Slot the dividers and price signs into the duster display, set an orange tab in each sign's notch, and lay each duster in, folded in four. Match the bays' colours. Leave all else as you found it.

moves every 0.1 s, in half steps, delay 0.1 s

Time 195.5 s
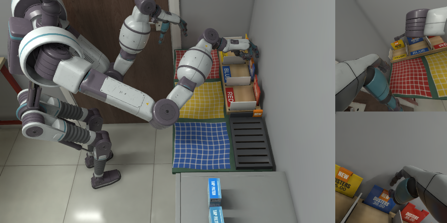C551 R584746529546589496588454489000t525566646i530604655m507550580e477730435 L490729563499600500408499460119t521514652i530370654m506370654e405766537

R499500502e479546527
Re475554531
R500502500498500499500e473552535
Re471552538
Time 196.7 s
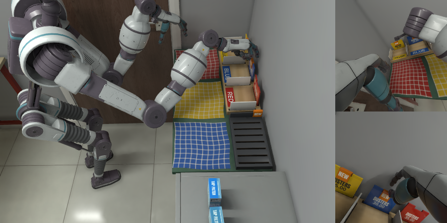C551 R584746529545589497589455490000t525566646i530604655m507550580e461757459 L490729563499600500408499460119t521514652i530370654m506370654e405766537

R498498499e469528557
R489496495e476520530
R478488489
R467480481498498499500
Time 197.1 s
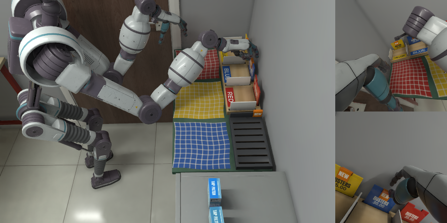C551 R583745529545589497588455490000t525566646i530604655m507550580e454763469 L490729563499600500408499460119t521514652i530370654m506370654e405766537

R462480473498494499500
R473484461498486496500
R485492452498478496500
R491498447497472498500
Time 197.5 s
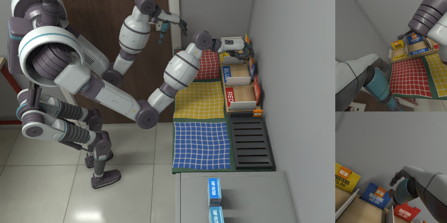C551 R576741523547588498588453495000t525566646i530604655m507550580e451766462 L490728563499600500408499460119t521514652i530370654m506370654e405766537

R491498447497470498500
R491496447496470495500
R491496447496470495500
R494496447498470496500
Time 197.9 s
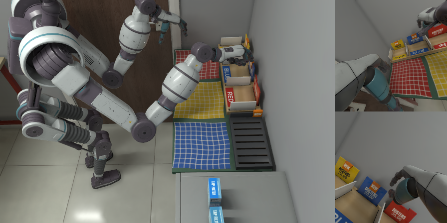C551 R574741512550587505585450515000t525566646i530604655m507550580e448766443 L490729563499600500408499460119t521514652i530370654m506370654e405766537

R494496447498470496500
R492498445498470496500e487464388
R492498445499468494500e487456388
R494498447498468496500
